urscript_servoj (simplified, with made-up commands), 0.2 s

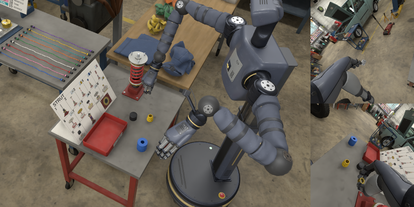R joints 86 48 -142 96 112 1 -34, 462 -226 138, -1 0 -100, 57 82 0, 11, tips 16 34 123, 24 57 125, 5 61 124, -10 43 56, -22 42 51. L joints 96 84 -72 117 71 -91 55, 470 430 551, 0 0 -100, -91 -42 0, 96, tips 15 12 123, 21 -106 124, 4 -106 125, -13 -107 122, -28 -104 102. Torso joints 859. Base. Camera 694 1038 1512, -14 -64 -76, -99 8 11
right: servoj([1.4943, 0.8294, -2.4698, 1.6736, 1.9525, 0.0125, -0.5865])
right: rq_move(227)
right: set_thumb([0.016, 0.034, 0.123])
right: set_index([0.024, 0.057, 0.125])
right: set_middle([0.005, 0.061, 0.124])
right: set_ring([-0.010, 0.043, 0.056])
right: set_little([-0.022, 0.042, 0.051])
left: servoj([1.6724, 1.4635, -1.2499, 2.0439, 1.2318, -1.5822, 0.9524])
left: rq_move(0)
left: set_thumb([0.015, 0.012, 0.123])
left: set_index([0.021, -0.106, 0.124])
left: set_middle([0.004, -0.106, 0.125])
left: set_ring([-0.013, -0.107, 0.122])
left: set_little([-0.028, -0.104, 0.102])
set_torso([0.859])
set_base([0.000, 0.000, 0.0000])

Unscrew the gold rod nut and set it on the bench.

right: servoj([1.4965, 0.7742, -2.5490, 1.6701, 2.3367, 0.1441, -0.8578])
right: rq_move(255)
right: set_thumb([0.016, 0.047, 0.119])
right: set_index([0.022, 0.052, 0.122])
right: set_middle([0.005, 0.053, 0.120])
right: set_ring([-0.010, 0.042, 0.056])
right: set_little([-0.021, 0.042, 0.051])
left: servoj([1.6717, 1.4640, -1.2496, 2.0480, 1.2315, -1.5828, 0.9558])
set_torso([0.860])
set_base([0.000, 0.000, -0.0004])
